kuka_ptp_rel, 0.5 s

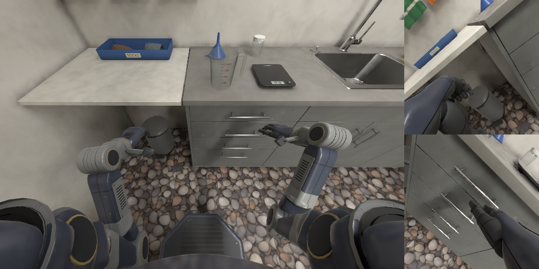R joints 37 21 -11 117 24 -104 -21, 435 -305 170, 0 0 -100, 99 14 0, 13, tips 60 101 75, 25 121 111, 4 138 113, -17 132 108, -39 119 89. L joints 32 4 -19 134 11 -86 -8, 428 239 191, 26 0 -97, -97 0 -26, 70, tips 15 -4 124, 21 -89 125, 4 -89 125, -12 -90 122, -27 -88 109. Torso joints 432. Base. Head 0 52. Camera 107 0 664, 62 0 -79, 0 -100 0

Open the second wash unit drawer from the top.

R: GRIP(0.0)
R: SET_thumb({thumb_x 1.8, thumb_y -3.7, thumb_z 2.8})
R: SET_index({index_x -1.2, index_y -19.8, index_z -8.6})
R: SET_middle({middle_x 0.1, middle_y -34.2, middle_z -8.3})
R: SET_ring({ring_x 2.5, ring_y -41.0, ring_z -7.7})
R: SET_little({little_x 6.0, little_y -40.0, little_z -0.4})
L: GRIP(70.2)
